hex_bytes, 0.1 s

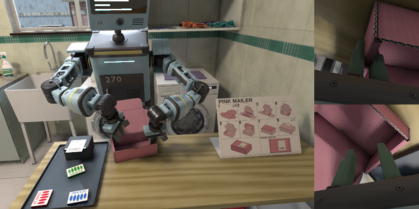R -191 533 831, 14 94 31, -35 34 -87, 35. L -34 620 902, -11 94 32, -95 0 -32, 8. Base. Camera 1440, -1 40 91, 100 2 0

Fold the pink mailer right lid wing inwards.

83083D8267A384A698AE8800800800800800800FFF800800800
